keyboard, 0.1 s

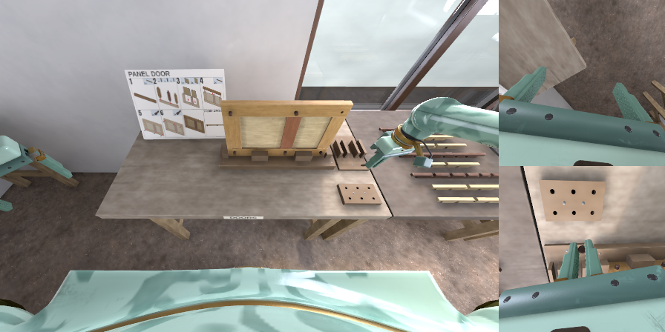R 420 466 334, -9 100 3, -97 -8 -24, 12. L -496 349 181, 0 100 0, -71 1 -71, 108. Base. Head 0 55. Camera 612, 0 82 57, 100 0 0

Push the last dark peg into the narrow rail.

R> a8 r9 w3 i3 e2 j2 x12
